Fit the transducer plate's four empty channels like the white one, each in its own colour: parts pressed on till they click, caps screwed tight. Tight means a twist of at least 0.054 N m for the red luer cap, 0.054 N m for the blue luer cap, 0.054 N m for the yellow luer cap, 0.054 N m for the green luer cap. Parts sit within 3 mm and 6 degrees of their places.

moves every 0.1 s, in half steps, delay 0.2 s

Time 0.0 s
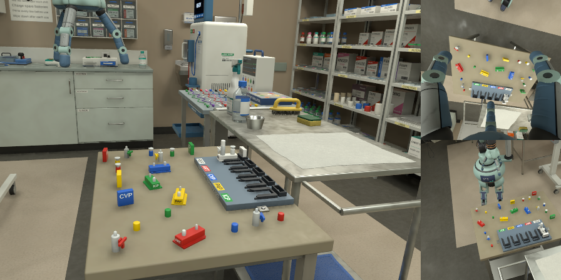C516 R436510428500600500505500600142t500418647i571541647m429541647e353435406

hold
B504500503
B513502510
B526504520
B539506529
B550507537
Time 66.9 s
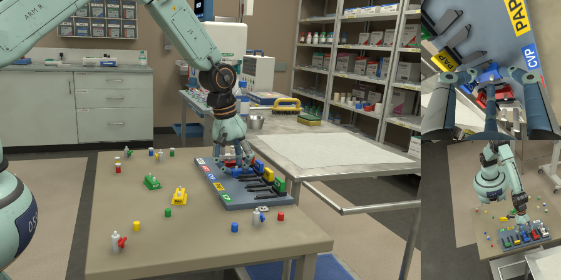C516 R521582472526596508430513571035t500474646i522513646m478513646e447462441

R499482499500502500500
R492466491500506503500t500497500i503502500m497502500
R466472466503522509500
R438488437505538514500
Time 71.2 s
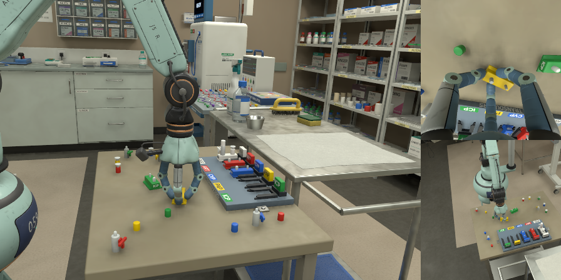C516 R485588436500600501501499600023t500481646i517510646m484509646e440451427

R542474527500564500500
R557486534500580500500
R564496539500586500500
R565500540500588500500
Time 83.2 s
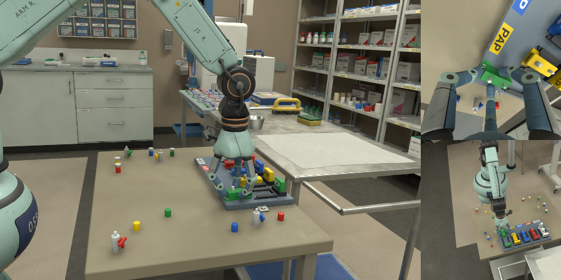C516 R516584438506600503596493525034t500475647i522512646m478512646e451462426

R528494507506500475500
R534496510503500483500
R535498511
R534498510
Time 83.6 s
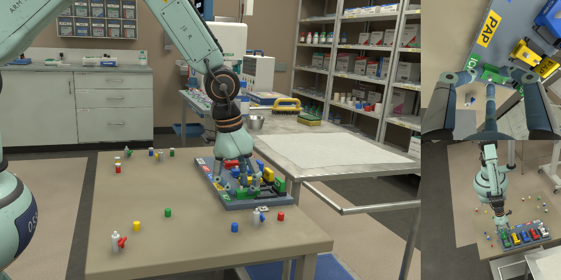C516 R522582439525596507593474525035t500474647i522512646m478512646e448458426

R528500507501500499500
R520500506
hold
R504500502
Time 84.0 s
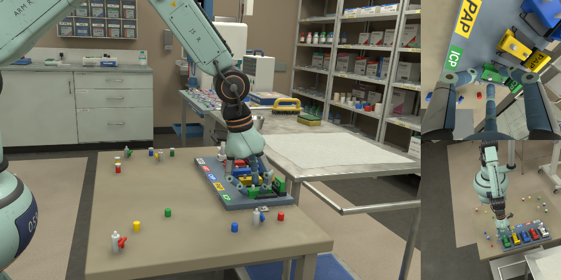C516 R529582441527596508593472525035t500474647i522512646m478512646e450461426

hold
Rt500501500
R500496500
R499480501
R491464503t500501500i497498500m503498500
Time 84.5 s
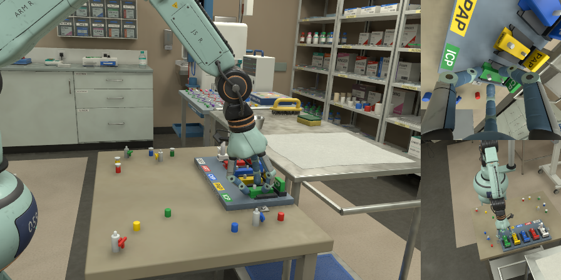C516 R530582441527596508593471525035t500474647i522512646m478512646e451461426

R458464517498500504500t500504499i496498499m504498499
R425476532497500508500t500507498i492495497m508496497
R401486541497500508500t500503500i499500500m501499500
R394496545497500508500t500502500i498499500m502499500
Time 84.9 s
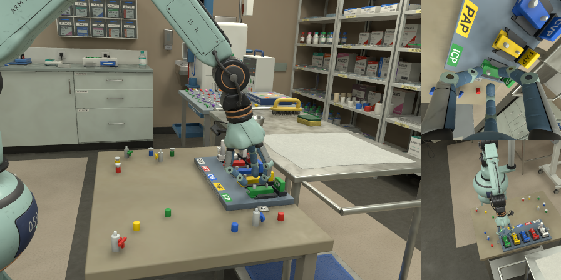C516 R526576443527596508593472525031t500475647i520511646m480511646e446457427

R394500545498500510500t500498501i503502502m497502502
R391500545497500511500t500500501i502501501m499501501
R391500545497500511500
R391500545498500510500
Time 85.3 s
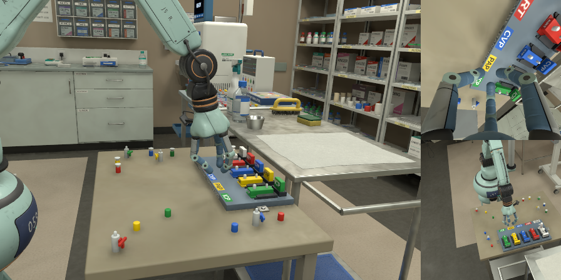C516 R504575452521598506594478525025t500479646i517510646m483510646e436449431

R394500545498500510500
R394500545498500513500
R392500546498500513500
R392500546498500510500
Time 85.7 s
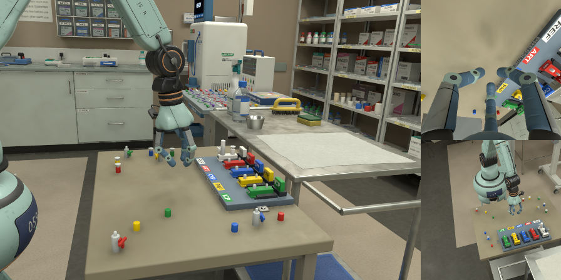C516 R480575462515599504595485526027t500479647i519511647m482511646e426443434

R391500545498500510500
R393500543498500513500
R400504542498498513500
R414508537500498508500
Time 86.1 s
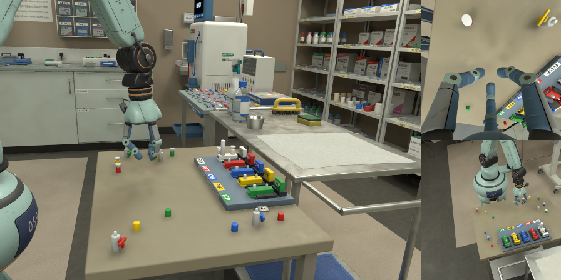C516 R457575471508600502596492526027t500479647i519511647m482511646e417440437

R441518525500500506500
R471526513
R491520505500500503500
R499508501500500503500
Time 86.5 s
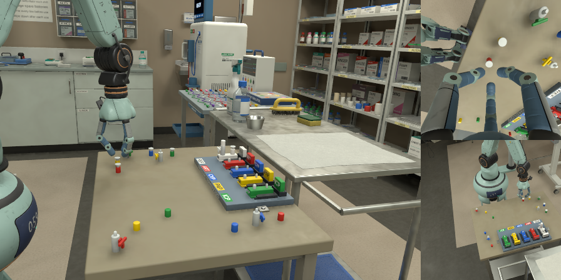C516 R439576479502600500596498526027t500479647i519511647m482511646e412439442

hold
hold
hold
R501518499
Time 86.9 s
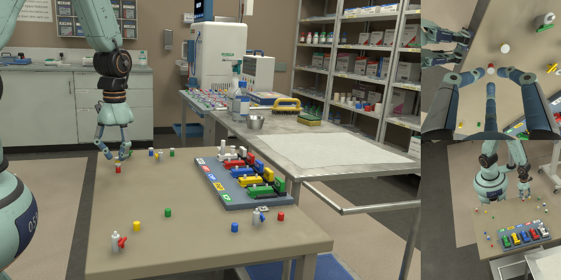C516 R437579480501600500596499526027t500479647i519511647m482511646e414441444

R501536499
R501540499
R501534501
R500524500
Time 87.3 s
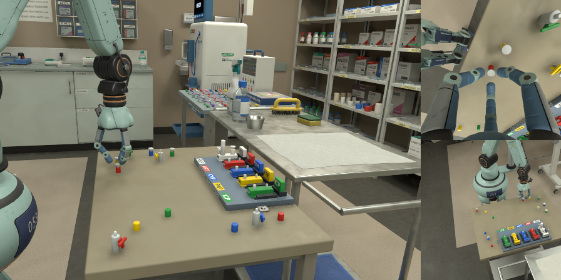C516 R437583479501600500596499526027t500479647i519511647m482511646e416443446

R500514500
R500506500
hold
hold
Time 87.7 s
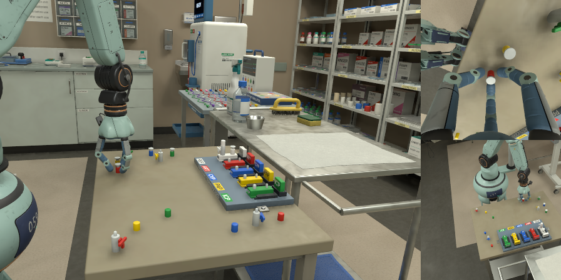C516 R438588479501600500596499526027t500479647i519511647m482511646e419446450

Rt500506499i496498500m504498500
hold
Rt500506500i496498500m504498500
Rt500504500i496498500m504497500
Rt500504500i496498500m504498500
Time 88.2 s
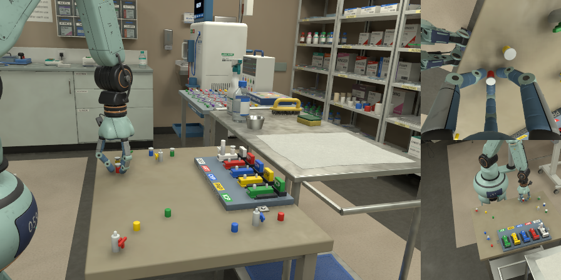C516 R438589480501600500596499526020t500483646i516509647m484509646e419446450

Rt500505500i496497500m504497500
Rt500505500i498499500m504497500
Rt500502499i497498498m503498498
Rt500505496i492495495m507496495
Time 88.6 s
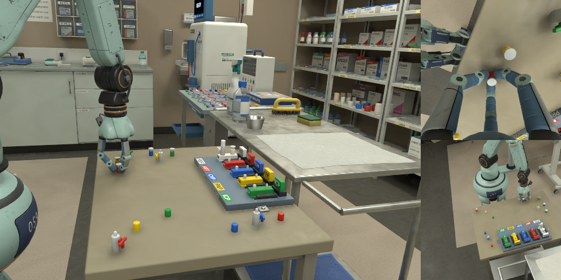C516 R438588480501600500596499526012t500488647i513508647m488507647e419446450

Rt500508494i487492492m512493492
Rt500506496i491495495m508496495
Rt500505498m507496497
hold
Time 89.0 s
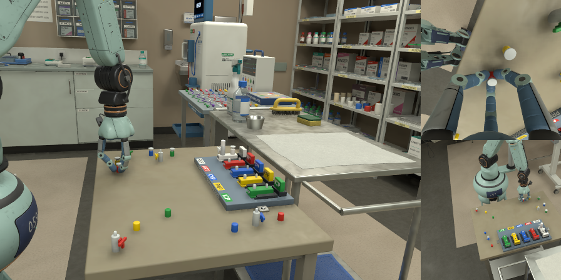C516 R438589480501600500596499526009t500489646i512507646m489506646e419446450

hold
R500480500
R507458502
R534440504t500506497i490496495m508496495
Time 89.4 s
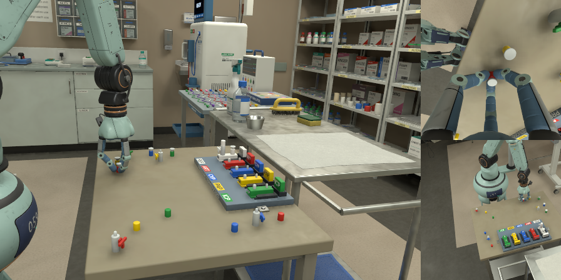C516 R438589480501600500596499526010t500489646i512507646m489506646e419446450

R565436508
R593454511t500507497i489495495m509495495
R611478513t500508496i488494494m510495495
R621494515i487493493m511494494
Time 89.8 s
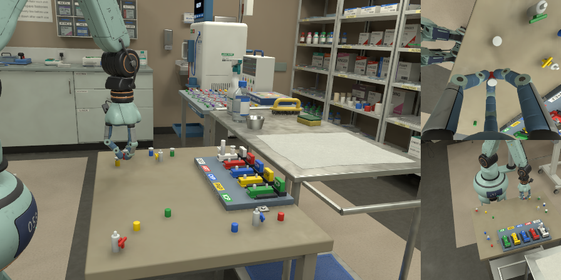C516 R445577480501600501596499526009t500489646i512507646m489506646e416441443

R621500515
R620502514
R620502514
R620500514
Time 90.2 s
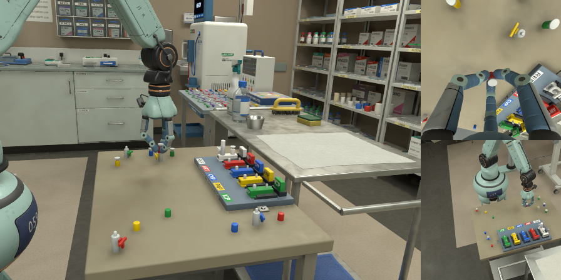C516 R470574483500600500596500526009t500489646i512507646m489506646e426447445

R621500515
R618502515
R618502515
R611500513
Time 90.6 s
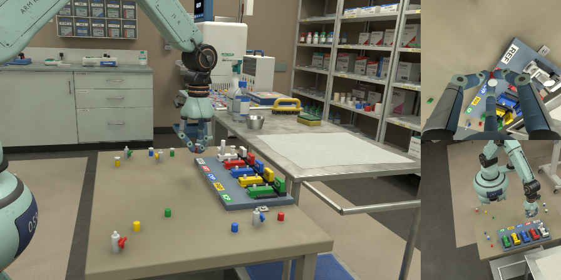C516 R496574486500600500596500526009t500489646i512507646m489506646e439458448

R599502511
R566510509
R535518505
R513512502
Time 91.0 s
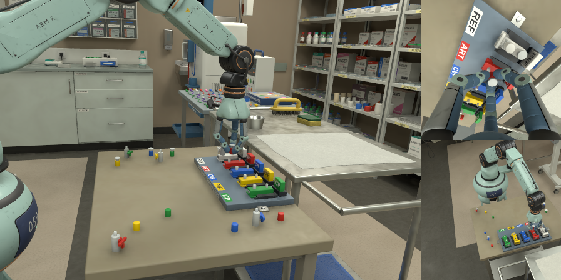C516 R519574488500600500596500527009t500489646i512507646m489506646e452473450

hold
hold
hold
hold
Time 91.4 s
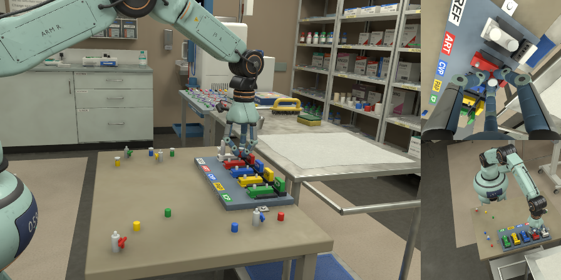C516 R524577489500600500596500526009t500489646i512507646m489506646e454478451

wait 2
R497504500507500493500
R494506500510500488500
R494502500507500490500
hold
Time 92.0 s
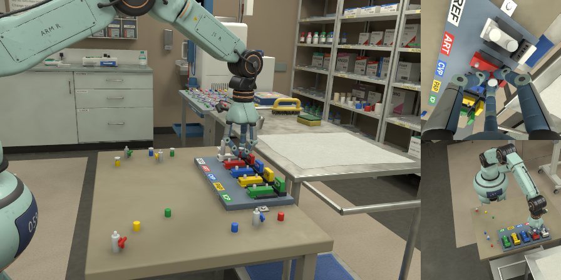C516 R524577489502600502596497526009t500489646i512507646m489506646e454476450

R500502500
R501506499
R501508499
R501508499
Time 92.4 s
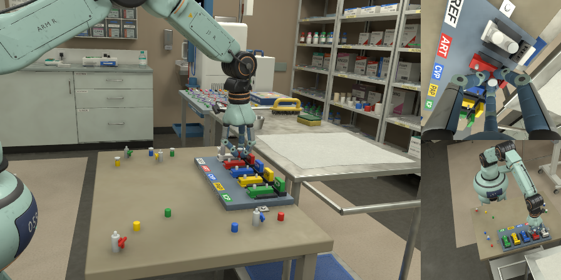C516 R523577489507600506596492526009t500489646i512507646m489506646e452473450

R500506500
Ri486494493m511495495
hold
hold
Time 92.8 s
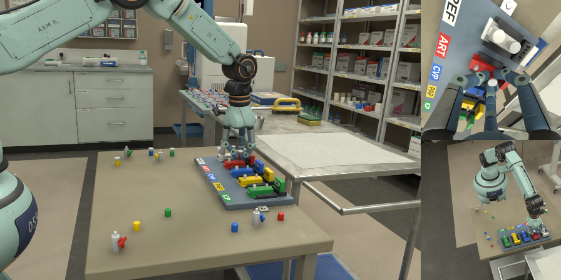C516 R524579489507600506596492526009t500489646i512507646m489506646e453474450

R500504500t500509495i486493492m512494493
R501508501t500507497i489495494m509496495
Rt500502499i496498498m503498498
Rt500499500i501501500m499501500
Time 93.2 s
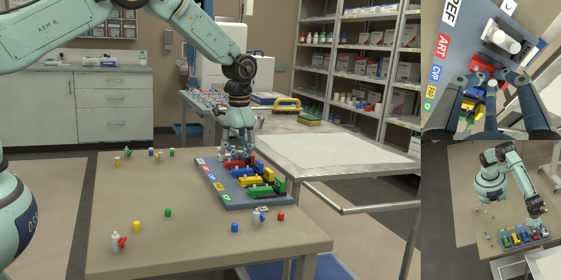C516 R523579489507600506596492526009t500490646i512507646m489506646e453474450

Rt500497500i503502500m497502500
Rt500495500i504503500m496503500
Rt500493500i504503500m495503500
Ri502501500m497502500
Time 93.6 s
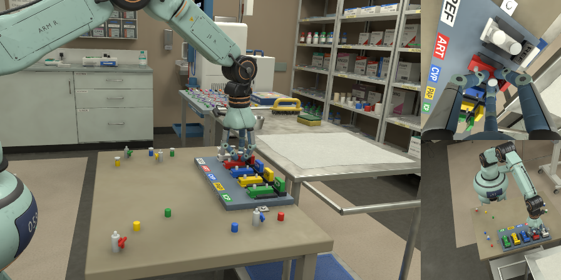C516 R524580489507600506596492526013t500488646i514508647m488507646e453474450

hold
R500496500499500501500
R501482501496500504500
R503468503493500507500t500504500i496497500m503498500
